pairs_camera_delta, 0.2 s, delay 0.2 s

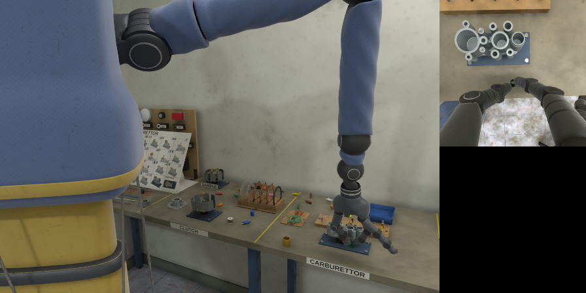R 438 314 1063, 15 93 34, 80 9 -59, 60, tips 0 -14 177, 15 12 178, -15 126 155. Base. Camera 632, -4 -97 -22

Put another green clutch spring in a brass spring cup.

position x=-58 y=-49 z=+32 rotation rx=+1.6 ry=+4.9 rz=+0.8 grip=-15 thumb thumb_x=+0 thumb_y=+8 thumb_z=-3 index index_x=+0 index_y=-12 index_z=-5 middle middle_x=+0 middle_y=+0 middle_z=+0 | base forward=+0 left=+0 turn_left=+0.0
